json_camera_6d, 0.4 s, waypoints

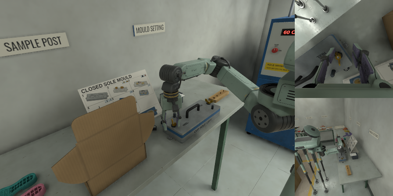R 113 122 725, 8 89 45, -99 12 -6, 50. Base. Camera 531, -9 -89 -44
{"arm": {"position": [0.113, 0.122, 0.725], "rotation": [0.103, 0.438, -0.893, -0.991, 0.120, -0.056], "gripper": 0.050}, "base": [0.000, 0.000, 0.000]}

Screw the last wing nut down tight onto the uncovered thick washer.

{"arm": {"position": [0.127, 0.113, 0.750], "rotation": [-0.022, 0.446, -0.895, -0.996, 0.063, 0.057], "gripper": 0.014}, "base": [0.000, 0.000, 0.000]}
